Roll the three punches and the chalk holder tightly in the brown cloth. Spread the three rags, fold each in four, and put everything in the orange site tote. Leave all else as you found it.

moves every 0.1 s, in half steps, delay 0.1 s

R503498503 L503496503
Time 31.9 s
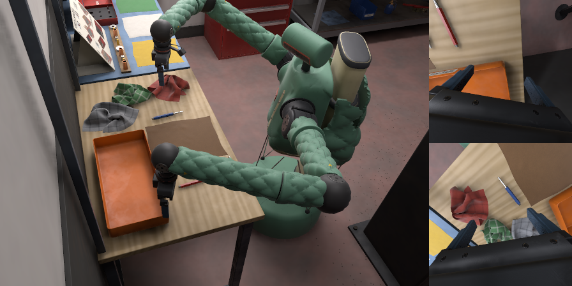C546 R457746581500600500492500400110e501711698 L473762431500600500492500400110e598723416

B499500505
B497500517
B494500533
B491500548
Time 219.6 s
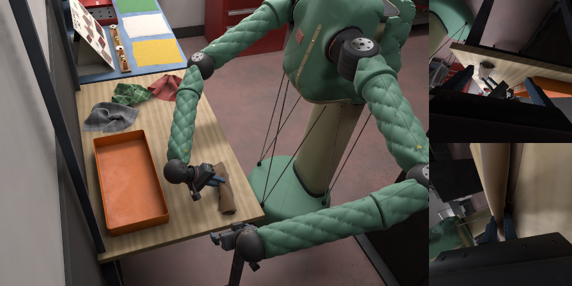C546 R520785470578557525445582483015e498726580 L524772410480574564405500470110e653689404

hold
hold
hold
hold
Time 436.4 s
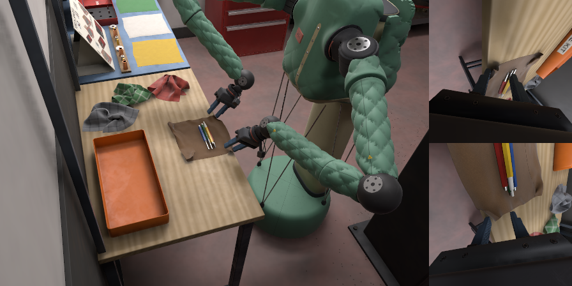C546 R510786568442579481425439476042e468668647 L528786516435575514424439477042e624706406

R499502499506500476500 L497502503496494472500
R501504499507500477500 L499504501496494472500
R501504499507500477500e499506537 L499504501496494472500
R500504500506500476500e499528555 L499504501496494472500
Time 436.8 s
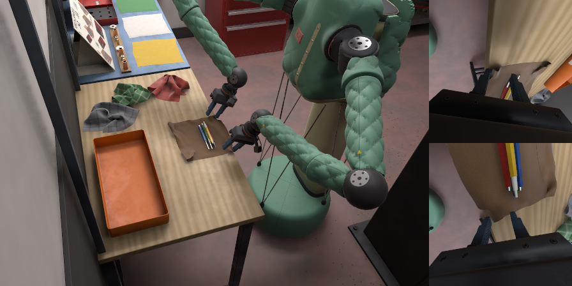C546 R510787568456589486415454473042e468668656 L527787516451587509415454474042e614703407

R499504501506500476500 L497504503494494473500
R499504501507500477500 L496504504494496473500
R500502500507500480500 L497502503494496476500
R500502500505500486500 L499500501496496483500
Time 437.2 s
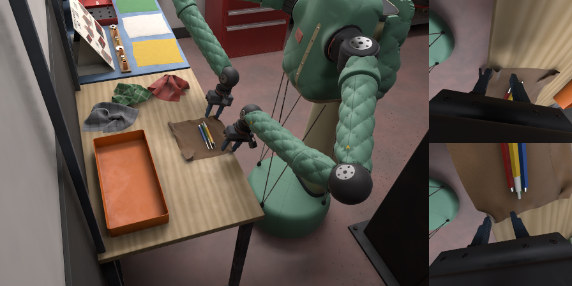C546 R510789567472596491409471471042e468671664 L527789516469595504409471472042e603700409

R500500500504500490500 L500500500498498487500
hold
hold
hold
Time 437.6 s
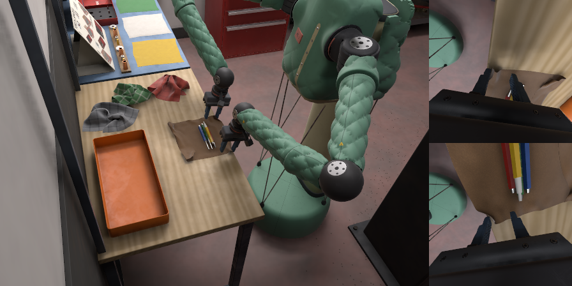C546 R509789567480598494407479471042e468670664 L526789516478597503407480471042e598699410

R504500504500500500476 L504498504500500500476
R506500505 L506500505
R509500505 L509500505499498501500
R509500505 L509500505
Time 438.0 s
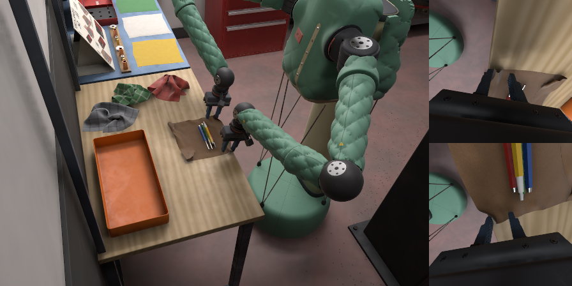C546 R510790567480598494407479471023e468671665 L527789517478597503407480471024e598700410

R509500505500498500500 L509500505
R506500505 L507500504
R504498504 L504498504
R503498503
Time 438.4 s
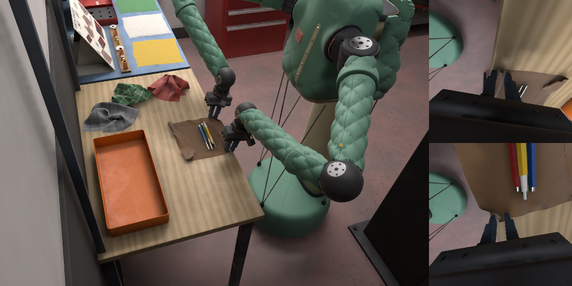C546 R511790568480598494407479470018e468671664 L528790517477597502407479470018e598700410

hold
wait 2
R506498503499500501491 L504498504499500499482
R507500504499500501491 L507498504
R509500502500502500494 L507500504
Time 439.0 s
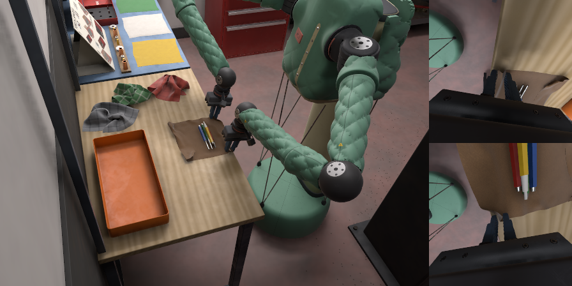C546 R512790568480598493407479470008e468671664 L529790517478597502407479470010e598700411

R507500501 L509500502
R506500503499500499495
hold
hold
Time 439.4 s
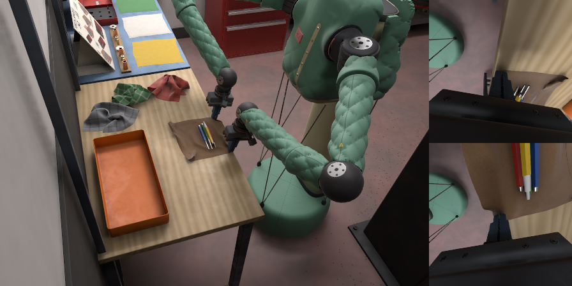C546 R513790568480598493407479470002e468672664 L530790517478597502407479470002e598701410

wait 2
R501496501 L501498501497500500500
R500494503500500503500 L500496503e485494505
R502490504 L499490501494498500500
R502484504499500504500 L499486499492498500500
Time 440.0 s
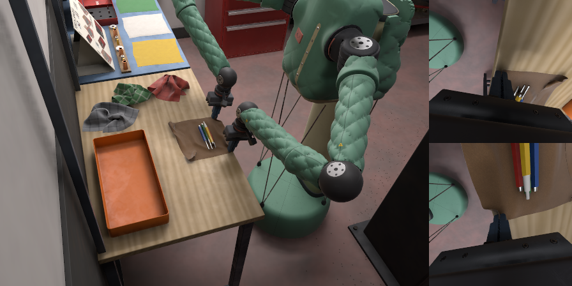C546 R513790568480598493407479470002e468672664 L530790517477597501407479470002e598700411

R500482503 L499482499489498501500
R499482504500500503500 L497482500489498501500
R499482504 L497482500494500497500
R497482503501500496500 L497484500500500494500
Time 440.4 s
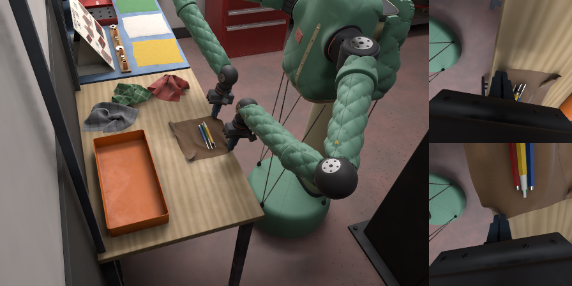C546 R512787568478597493407477470002e468670665 L529787517477597494407476470002e594699412

R497482500503500494500 L496482499501500493500
R493482499503500494500 L493482499501500493500
R490484499501500493500e503484505 L491484498501500493500
R489486501501500493500 L491486498503500494500
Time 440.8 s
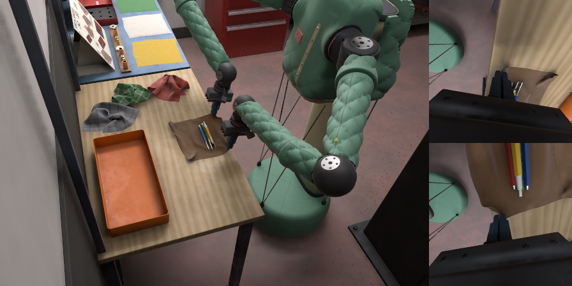C546 R511784568481598494407480470002e469667666 L528784516482598494406481470002e593696412

R489486501501500493500 L491486498503500494500
R492488500504500493500 L491488498501500493500
R492490500504500490500 L491490498501500490500
R490492499505500488500 L491492498504500487500
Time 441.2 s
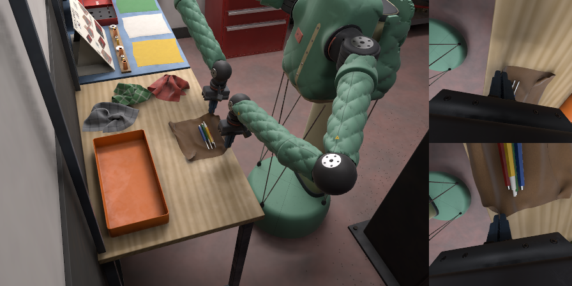C546 R509781568486599496406485470002e469664668 L526782515486599496406485470002e592694412

R490494499505500486500 L491492498505500486500
R492492500505500486500 L491492498505500486500
R490492499505500486500 L491492498505500486500
R490492499504500487500 L490492499505500486500
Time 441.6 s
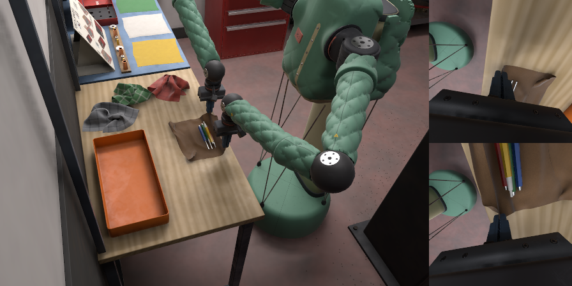C546 R506780567496600499405496469002e470663670 L523781514496600499405496470002e590693412

R490494499504500487500e499506504 L489492498504500487500
R489494501505500486500e500506497 L489492498504500487500
R489494498505500486500 L489494498504500487500e479496508
R491496498504500487500 L490494499504500487500e479496508
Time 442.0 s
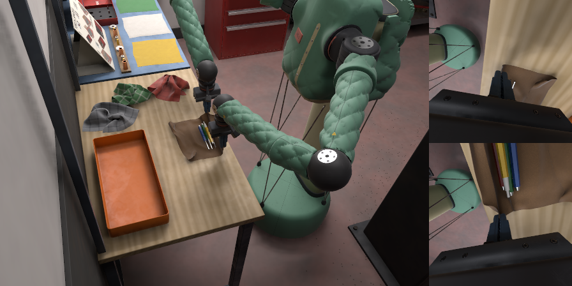C546 R504779566506600502405506469002e470663671 L521780513506600502405506470002e588692413

R492496500502500491500 L493496499502500491500e482498508
R496498502501500496500 L496498502501500493500
R499498501 L500498503
hold
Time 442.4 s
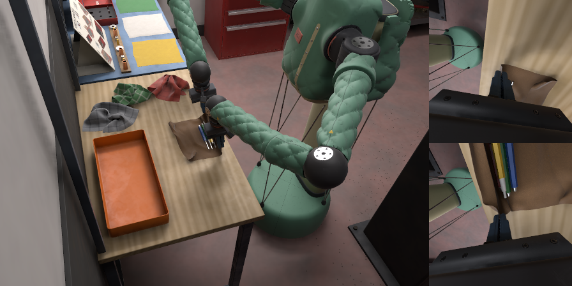C546 R502779566513599504406513470002e470665672 L519780513513599504406514470002e586691414

L501496501
hold
hold
R502498504498502496500 L501498501501498499500
R502498504495502493500 L501498501504498498500
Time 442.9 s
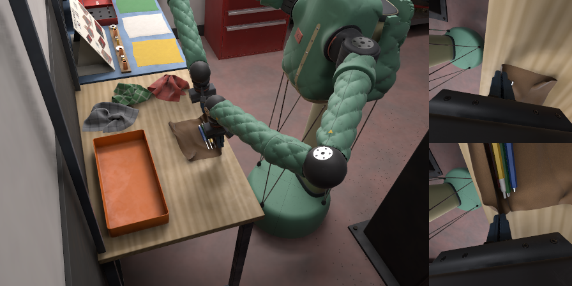C546 R502779566513599504406513470002e470665672 L519779513514599504406514470002e585691414

R502498504489504488500 L501496501507498495500
R501498501485504484500 L501496501510498492500
R499498504483506482500 L500496503511498491500
R499498501482506481500 L499498501514498491500
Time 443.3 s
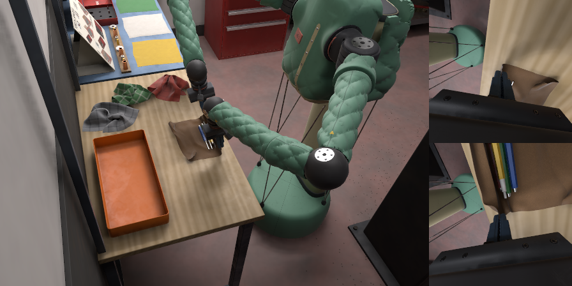C546 R502779566520598498406519471002e470669678 L519779513517598509407519470002e587691414

R499498501482508478500 L497496500514498491500
R497498500482508478500 L497496500514496491500
R497498500482506478500 L497496500514496488500
R499498499482506478500e509548541 L497498500514498488500
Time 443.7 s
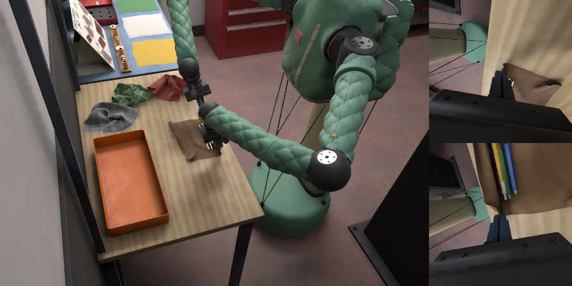C546 R501779566534593484408529473002e472678690 L518779513523595519409528470002e589693413

R497498500482508478500 L497498500514498488500
R496498499485508478500 L496498502514496488500
R497500500489508477500 L496498502513496485500
R494500500492508476500 L494500500513496482500
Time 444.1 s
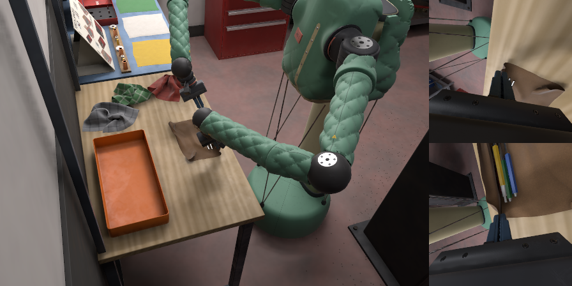C546 R500779565547584472412540473002e475686698 L517779512531591529412539472002e589695413

R494502500493508475500 L494502500513496482500
R493504499493508475500 L493502499513496482500
R493504499493508478500 L491502498512496484500e475514513
R491502498493508481500 L493502499511496485500
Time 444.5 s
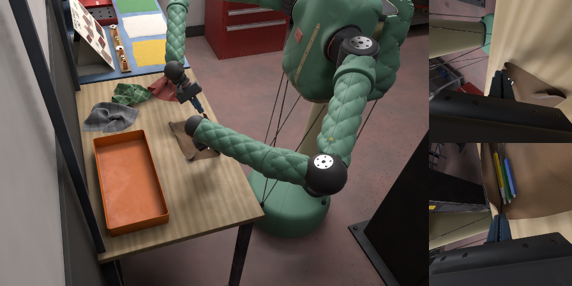C546 R499780565559573465419553475002e477696702 L515780512541583538419552474002e588699414

R496502499495504485500 L494500500508498488500
R497500500497502489500 L497500500505498491500
R500498500498502493500 L499498501
R501498501
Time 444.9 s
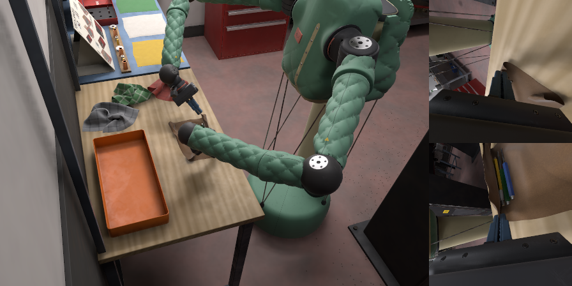C546 R497781564565564460425561476002e478702704 L514781511547576544425561476002e585700415

hold
hold
R501498501
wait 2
L501498501
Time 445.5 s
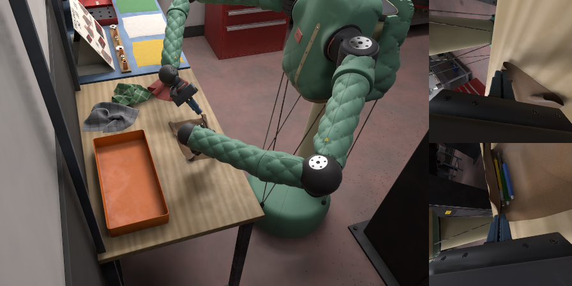C546 R497781564566563459426562476002e479703704 L514781511547576544425561475002e585701415

L501498501501500499500
R500498500 L500498500
R497500500 L497500500503500497500
R496502499500500497500 L496502502504498493500
R496502499500500494500 L494502500505498491500
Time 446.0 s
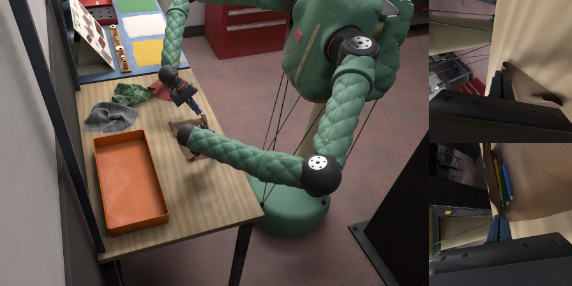C546 R497781564566563459425562476002e478703704 L513781511548575545426562476002e585701416

R496502499 L494502497505498491500
R494502500501502496500 L496502499507498490500
R494502500501502496500 L496504499507498490500
R496502499501500496500 L496504502505498491500
